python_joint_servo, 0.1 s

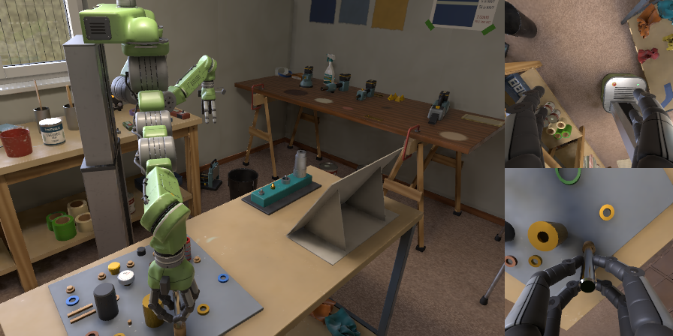R joints 89 30 43 25 139 120 70, 96 -761 101, 0 0 -100, 94 -33 0, 10, tips 19 -14 146, 18 13 146, -18 6 143, -18 -6 143. L joints 38 -39 91 66 105 165 158, 345 399 168, 0 0 -100, 0 -100 0, 126, tips 18 74 147, 18 -74 147, -18 -74 147, -18 74 147. Torso joints 746. Base. Camera 97 -1373 751, 24 87 -44, 97 -25 2
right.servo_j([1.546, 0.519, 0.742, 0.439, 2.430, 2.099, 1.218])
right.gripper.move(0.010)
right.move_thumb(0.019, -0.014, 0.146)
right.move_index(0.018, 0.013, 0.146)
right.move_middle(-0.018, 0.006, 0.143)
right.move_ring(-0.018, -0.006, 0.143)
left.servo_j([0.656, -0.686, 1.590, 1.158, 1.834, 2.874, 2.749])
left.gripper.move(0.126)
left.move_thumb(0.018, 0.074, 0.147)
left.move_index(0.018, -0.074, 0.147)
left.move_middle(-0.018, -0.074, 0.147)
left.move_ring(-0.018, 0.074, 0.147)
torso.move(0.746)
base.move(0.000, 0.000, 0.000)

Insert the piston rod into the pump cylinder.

right.servo_j([1.547, 0.517, 0.749, 0.439, 2.426, 2.106, 1.214])
right.gripper.move(0.000)
right.move_thumb(0.019, 0.000, 0.141)
right.move_index(0.018, -0.006, 0.138)
right.move_middle(-0.018, -0.004, 0.139)
right.move_ring(-0.018, 0.005, 0.138)
left.servo_j([0.657, -0.685, 1.589, 1.158, 1.835, 2.873, 2.749])
